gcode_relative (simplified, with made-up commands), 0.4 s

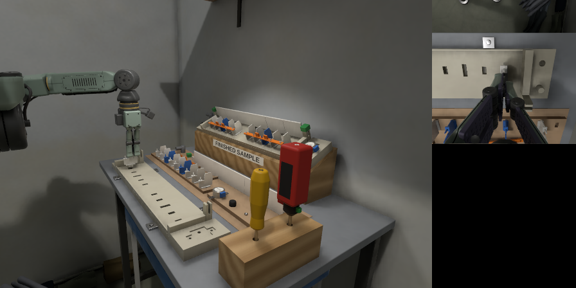R 573 178 76, 0 0 -100, 8 100 0, 1. Base. Camera 276 -690 339, 59 76 -26, 79 -61 1

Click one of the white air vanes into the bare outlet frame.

G91 G1 X-1.1 Y-0.6 Z-10.4 A0.0 B0.0 C0.0 S0.0
